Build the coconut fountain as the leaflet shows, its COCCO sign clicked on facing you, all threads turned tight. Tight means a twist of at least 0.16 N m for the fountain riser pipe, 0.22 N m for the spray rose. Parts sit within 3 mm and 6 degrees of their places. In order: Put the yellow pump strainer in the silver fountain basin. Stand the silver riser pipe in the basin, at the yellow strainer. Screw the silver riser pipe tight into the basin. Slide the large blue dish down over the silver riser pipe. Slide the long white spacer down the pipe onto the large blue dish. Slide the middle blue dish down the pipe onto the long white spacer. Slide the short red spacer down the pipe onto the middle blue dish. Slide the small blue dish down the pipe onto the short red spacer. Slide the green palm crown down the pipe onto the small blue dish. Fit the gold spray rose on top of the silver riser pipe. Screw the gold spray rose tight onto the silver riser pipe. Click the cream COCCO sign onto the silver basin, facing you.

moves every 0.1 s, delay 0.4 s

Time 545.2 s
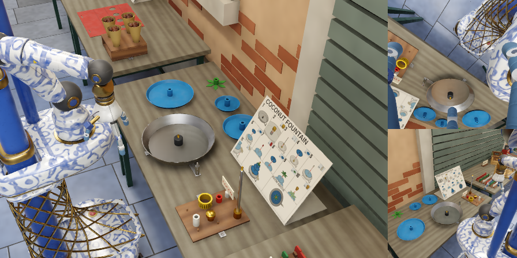C541 R432735511500600500447500585142t500418647i571541647m429541647e354664530

hold
R500499500
R502496501499503499500
R504492502497507498500e502492515
R507488504495511497500e505487526
R512486506494515496500e508484533
R516486507493518495500e514483538
R521490509493520495500e522482541
R525497510494522496500e531483540
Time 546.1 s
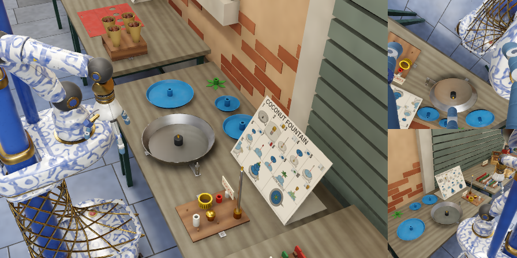C541 R434732512502600496455505589142t500418647i571541647m429541647e355661536

R529507509496524497500e540486536
R531518507498524497500e546490529
R531528505501524498500e550494519
R529537503503524498500e551498509
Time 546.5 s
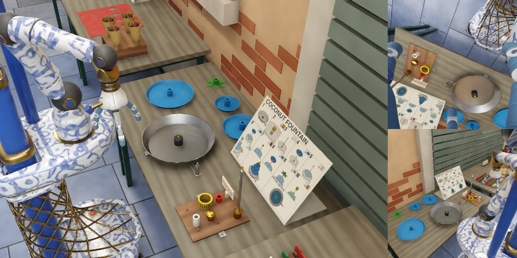C541 R441728515506599486480515597142t500418647i571541647m429541647e364654553

R527543502505524498500
R522545501507523498500
R517543501508521498500e537507485
R513538501508519498500e528508480
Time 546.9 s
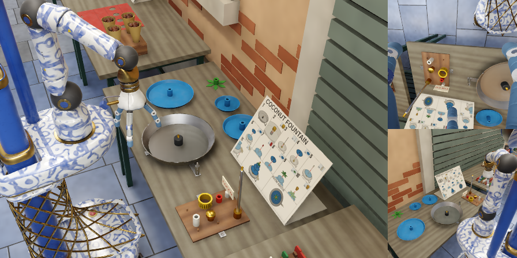C541 R456740517501599483521516596142t500418647i571541647m429541647e386651562

R509530501507516498500e520508481
R506522502506511498500e514506487
R503513502504507499500e508504492
R501505500e503501496
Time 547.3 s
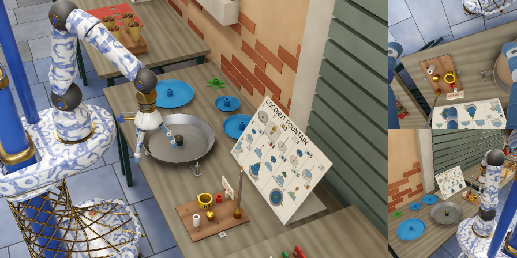C541 R464759518499600494552505585142t500418647i571541647m429541647e404654556

hold
hold
hold
R508506499500503500500t500502500i499499500m501499500
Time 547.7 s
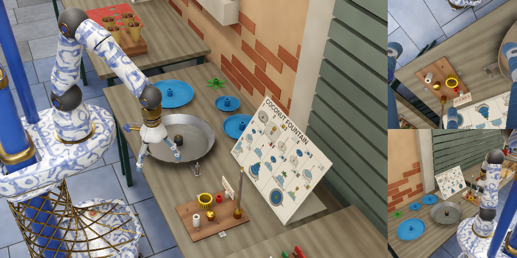C541 R466765519500600500562500579142t500418647i571541647m429541647e408656552

R517512498500506500500t500507500i494497500m506497500
R523516497500507500500t500512500i490494500m510494500
R524516496500507499500t500511500i490495500m510495500
R524517496500508499500t500509500i491495500m509495500
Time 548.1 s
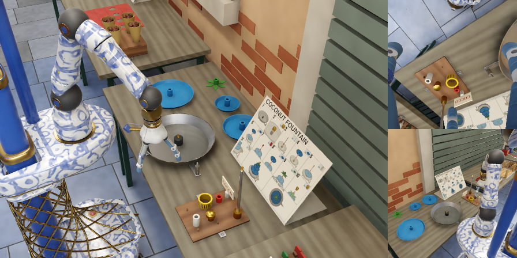C541 R467766519500600500563500578142t500419647i571541647m430541647e410656551

R524517496500508499500t500506500i491495500m509495500
R524517496499508500500t500504500i491494500m509494500
R524517496499508500500t500505500i491495500m509495500
R524518497500508499500t500507500i491495500m509495500
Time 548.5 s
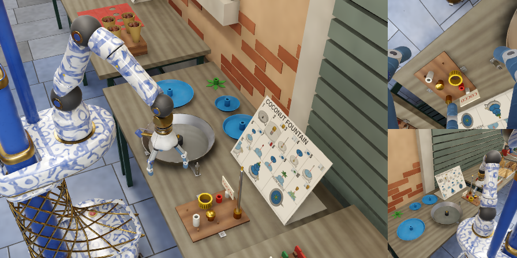C541 R477774517500600501571500570120t500432647i559534647m441534647e420661547

R524518497500508499500t500508500i490495500m509495500
R524517497500508499500t500508500i490494500m510494500
R524517497500508499500t500508500i491494500m509494500
R523517496499508499500t500508500i496497500m504497500
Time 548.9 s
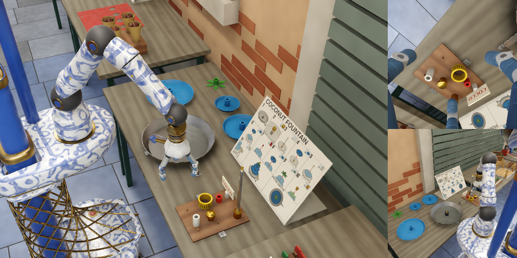C541 R489782515499600500580500559095t500440647i547527647m453527647e431668545

R523517496499509499500t500508500i496498500m504498500
R524517497500509499500t500509500
R524517497500508499500t500510498i484491496m516491496
R520514497500506499500t500501500i499499500m501499500
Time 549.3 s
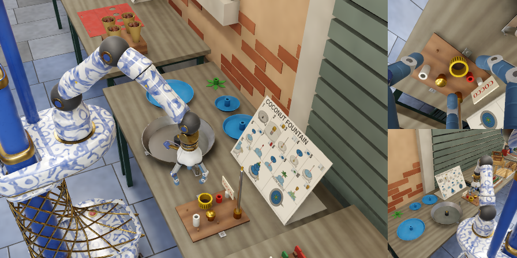C541 R499790514500600500587500549075t500451647i538522647m462522647e440677543

R514510498500504499500t500501500
R507505499i507504501m493504501
R502502499500501500500
hold
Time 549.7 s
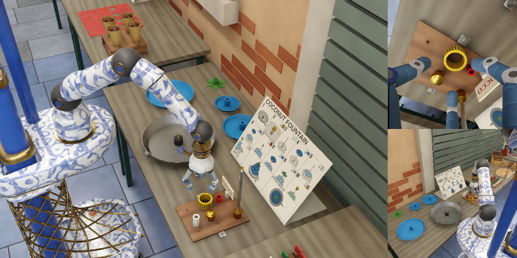C541 R508796513500600500592500540055t500459646i529517645m471517645e448686542

hold
R500507500
R500516500
R500524500
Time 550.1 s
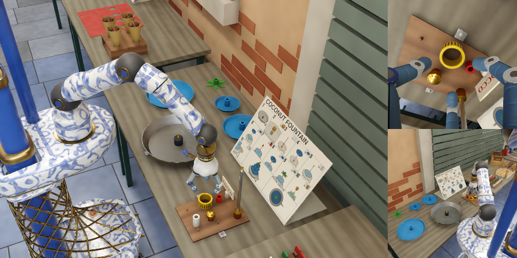C541 R510798512500600500593500538066t500459647i536521647m464521647e449689541

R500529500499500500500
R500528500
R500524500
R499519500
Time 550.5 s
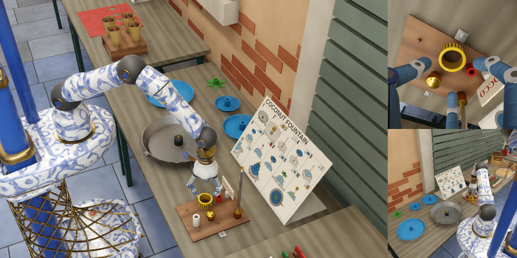C541 R510806512500600500593500538066t500459647i536521647m464521647e451692541

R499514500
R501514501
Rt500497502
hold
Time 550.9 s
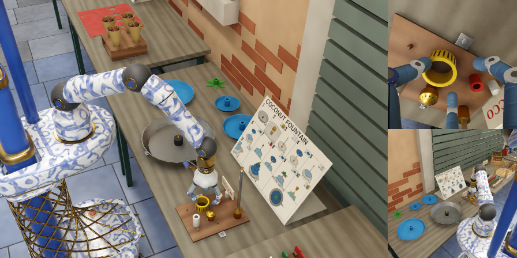C541 R509813512499600499593501538065t500461645i536521647m464521647e454698540

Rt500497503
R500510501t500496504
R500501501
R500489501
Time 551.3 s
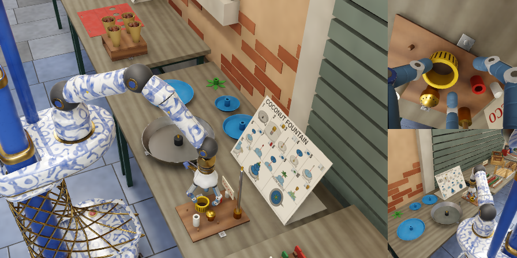C541 R510814512498600498593503537065t500460645i536521647m464521647e455699541

R500475500t500496502
R500463500t500499500
R500468501t500502499
R500479501t500503498
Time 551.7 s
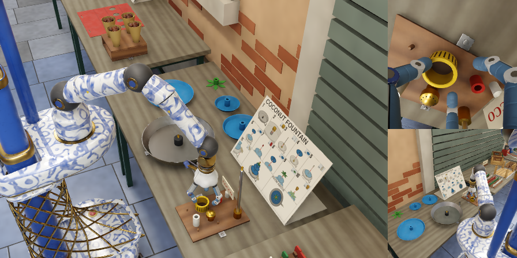C541 R510811512499600499593502538068t500457648i536521647m464521647e454697541

R500490500
hold
hold
hold
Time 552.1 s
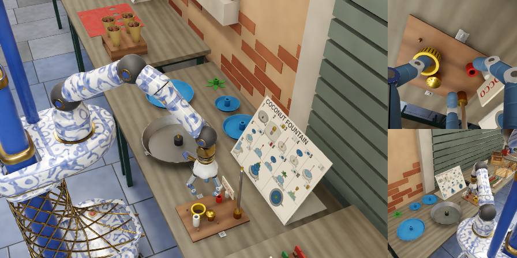C541 R510799512500600499593500538067t500458647i536521647m464521647e450689542

R499500498500503500500
R498500495500506500500
R495500491500510500500
R493500489500515500500
R493500487501517500500
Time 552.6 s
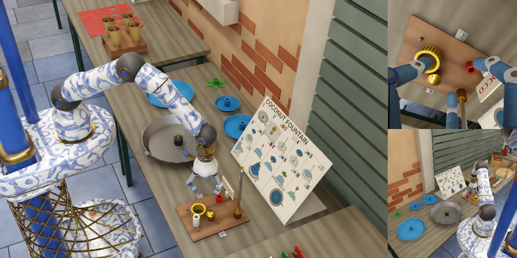C541 R510799512500600499593500537066t500459647i536521647m464521647e450689542

R493500485501518500500
R492500484500519500500
R492500486500518499500
R494500490500513499500
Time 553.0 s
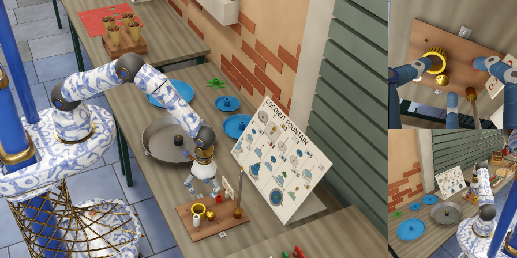C541 R507799508500600500598500520066t500459647i536521647m464521647e449689540

R495500492500509500500
R497500495500506501500
R499500497500504500500
hold
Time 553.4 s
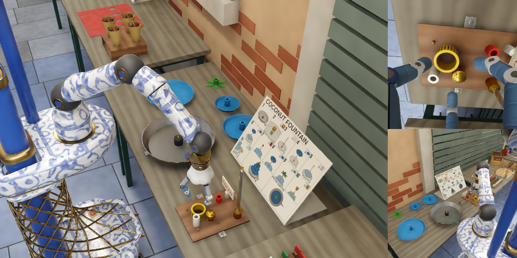C541 R504799502501600500600499493066t500459647i536521647m464521647e449689539

hold
hold
R500512500
R499524500
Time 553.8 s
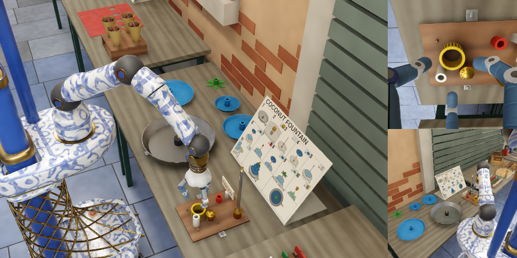C541 R503799500501600500599499485066t500459647i536521647m464521647e449689538

R500531500500500501500
R500533500
R500529500
R500521500
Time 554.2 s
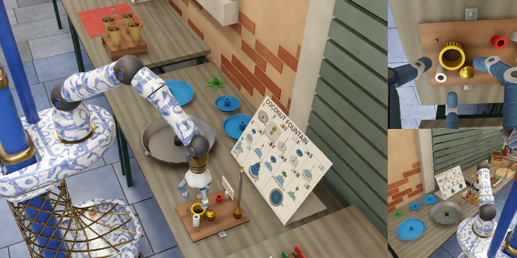C541 R503802500500600500599500485066t500459647i536521647m464521647e450692538

R500511500
hold
hold
hold
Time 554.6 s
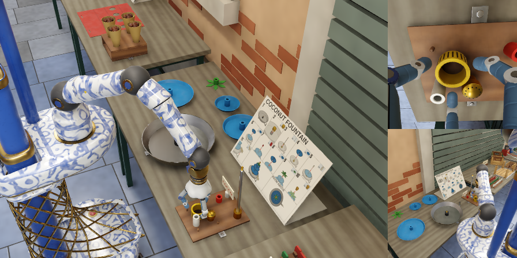C541 R503815500499600500599501485066t500459647i536521647m464521647e454700536

hold
Rt500503500i498499500m502499500
Rt500505500i496498500m504498500
Rt500505500m504498500
Rt500505500i496498500m504498500
Rt500505500i496497500m504498500
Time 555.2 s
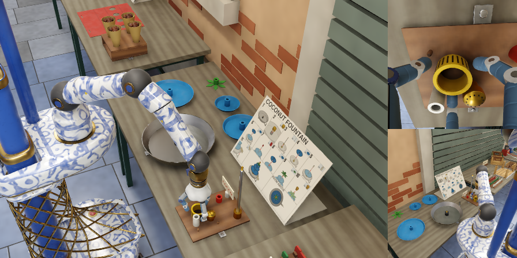C541 R503817500500600500599500485066t500459647i536521647m464521647e454700535

Rt500505500i496497500m504498500
Rt500505500i496497500m504498500
Rt500501500i496498500m501499500
Rt500505498i493496498m507496498
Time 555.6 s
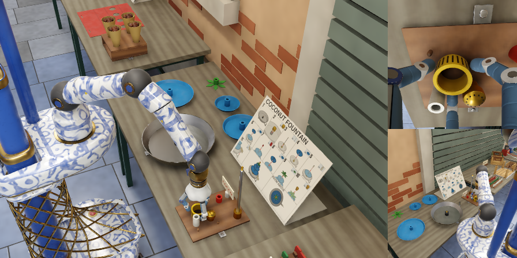C541 R503817500500600500599500485054t500466647i531518647m469518647e454700535

Rt500511496i486492495m514491495
R500498500t500516494i481489492m521488492
R500489500i481489492m520489492
R499478501
R498468504
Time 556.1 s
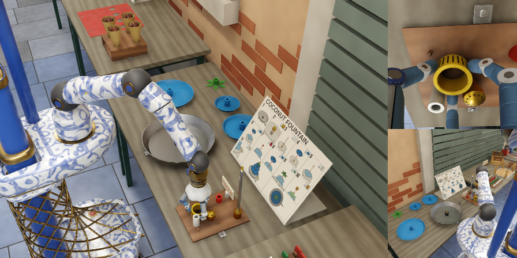C541 R503817500500600500599500485049t500469646i528516647m471517647e454700535

R498461508
R495460519
R493463531500500500500
R491469540
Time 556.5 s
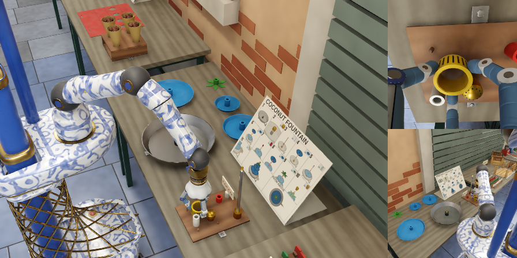C541 R503808501500600500599500485047t500470646i528516646m472516646e451694537

R489476544
R489483547
R488489549
R488494551
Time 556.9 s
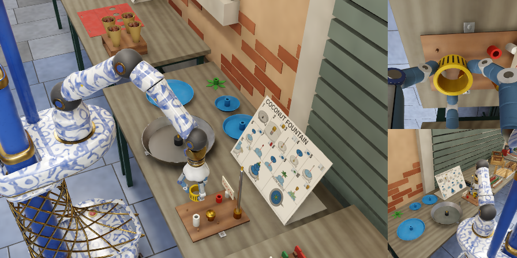C541 R501794510501600500599499485047t500470646i528516646m472517646e444680547

R488497551501499500500
R488500551
R488501551
R489502551500499501500
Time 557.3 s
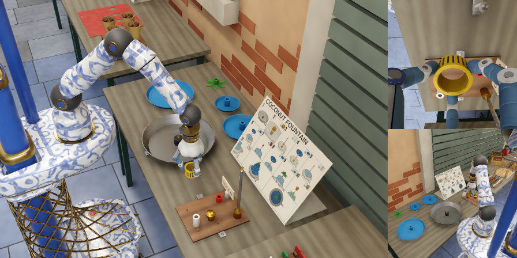C541 R495787534500600499599500485047t500470646i528516646m472517646e438671558

R489502551
R490502550
R490502550
R490502551501499500500
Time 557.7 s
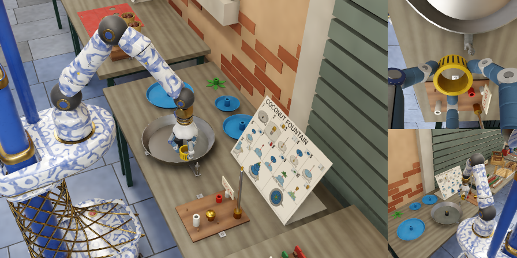C541 R490788556500600499599500486047t500470646i528516646m472517646e433667569

R491502551
R492502547
R494502542
R496501531
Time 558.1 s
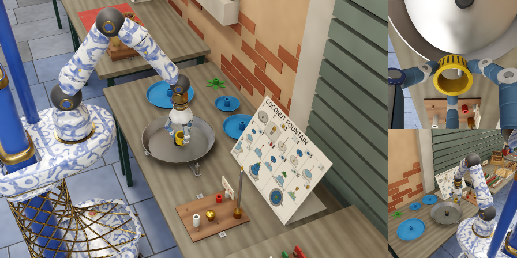C541 R485789578500600499599500487047t500470646i528516646m472517646e430666578

R497501520
R499500510
R500500503
hold
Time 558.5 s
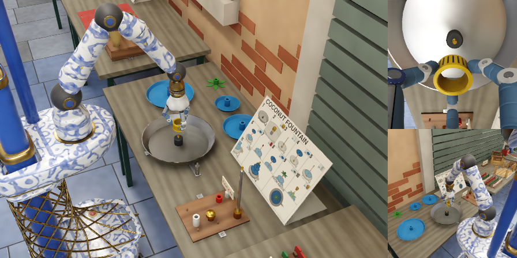C541 R482789596500600499599500488047t500470646i528516646m472517646e428667586

hold
R499511499
R499523499500500499500
R499534498
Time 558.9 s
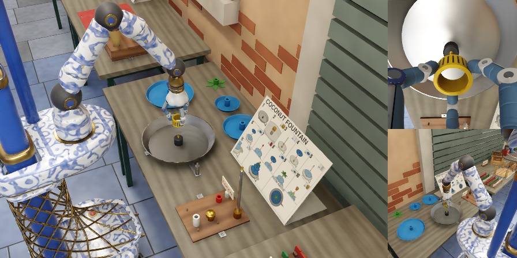C541 R482790598500600500599500488047t500470646i528516646m472517646e428667587

R498538497
R498533498
R499525500i480491492m519489492
R500520500
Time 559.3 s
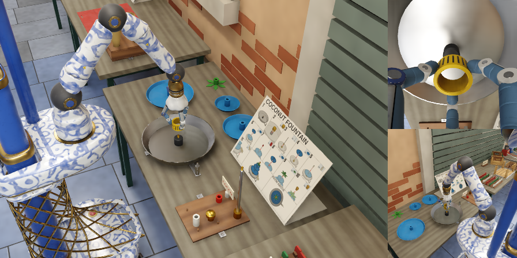C541 R482799598501600500599499488047t500470646i528516646m472517646e433671589

R500519500
R500519500
R500517500
R500510500
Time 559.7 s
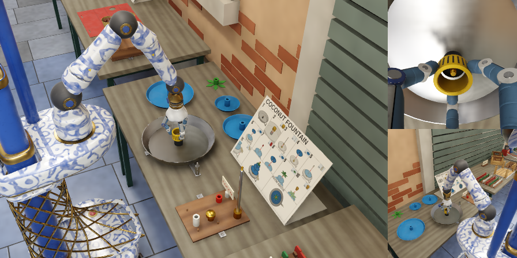C541 R481811597500600500599499487047t500470646i528516646m471516646e440678591

hold
hold
Rt500514496i481489492
Rt500510497i486492495m515492495
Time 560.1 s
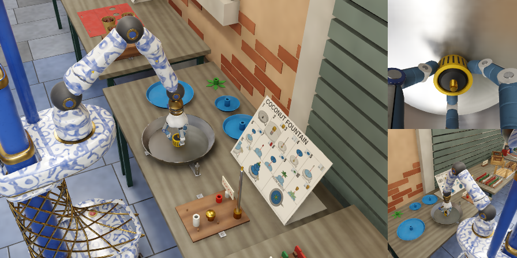C541 R481818597501600500599499487047t500470646i527516646m471516646e444682592

Rt500504499i495497499m505497499
R500499500t500499500i500501500m499500500
Rt500499500i501501500m499500500
Rt500498500i501501500m499501500
Rt500498500i502501500m499501500
R500498500t500494500i505503500m496503500
R500491500t500493500i506503500m494503500
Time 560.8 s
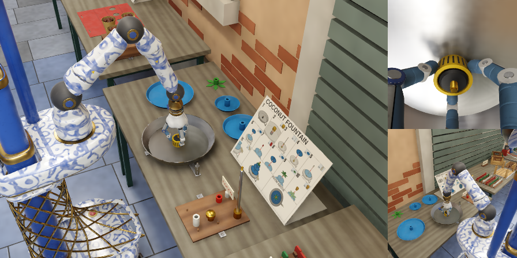C541 R481818597501600500599499487051t500468646i529517647m469517647e444682591

R500482500t500494500m496502500
R500472500m498501500
R500466500t500498500
R499465500
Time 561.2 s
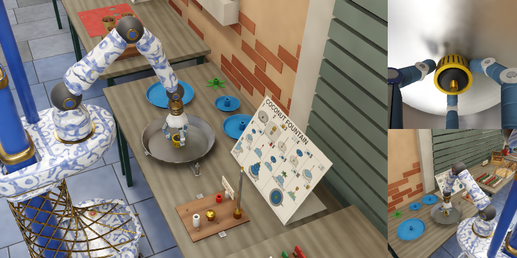C541 R481815597501600500599499487062t500461646i534520647m465520647e443681591

R500469499
R500477500
R500485500
R500493500500500500500
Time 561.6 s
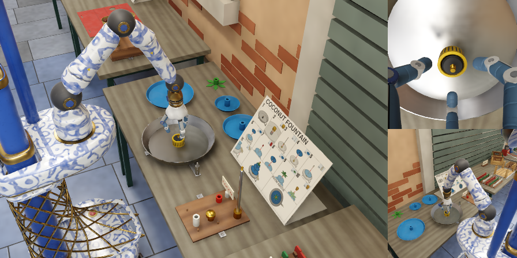C541 R481801597501600500599499487066t500459646i536521647m464520647e435673589

hold
hold
hold
B499495498
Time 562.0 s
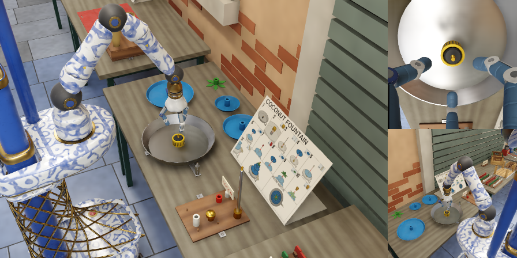C541 R481795597501600500599499488066t500459646i536521647m464520647e430669588

B498486494
B497475490
B496466487
B495459484
B495454482
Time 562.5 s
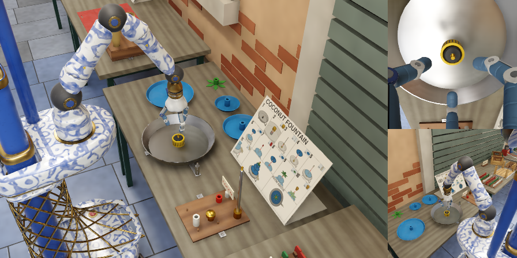C541 R482795595501600500599499487066t500459646i536521647m464520647e432669585

B494451481
B494450481
B494452481
B495456482
